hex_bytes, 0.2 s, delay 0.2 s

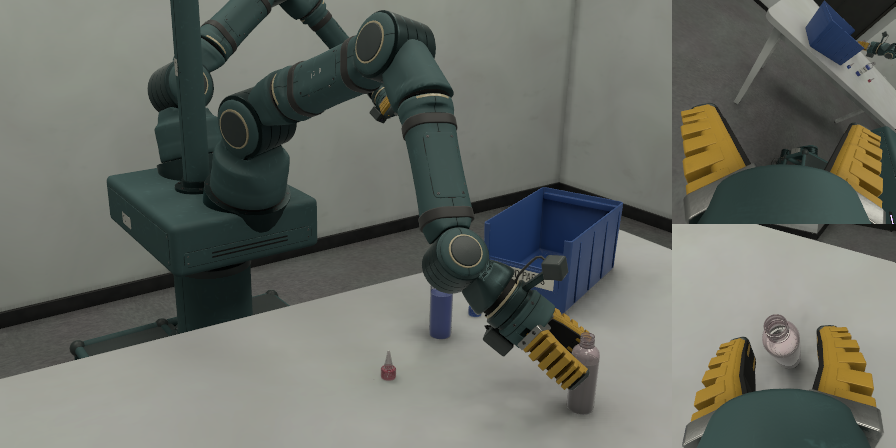R 298 516 897, 77 58 -28, -34 0 -94, 57. L 170 447 1916, 48 40 -78, -66 -42 -62, 87. Camera 584, 0 35 94, 100 1 0

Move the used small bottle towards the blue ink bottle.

80A7FF8058008008005BA800800800800800800009
